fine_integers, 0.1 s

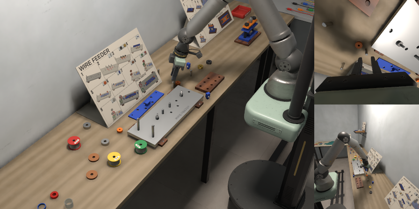R 525 159 72, 19 15 -97, -61 79 0, 26. Base. Camera -333 1532 1201, 44 -64 -63, -82 -57 0
52530,15920,7225,-9381,27572,1134,2578,0,0,0

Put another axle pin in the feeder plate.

52511,16029,6128,-9347,27584,1110,2577,0,-1,0
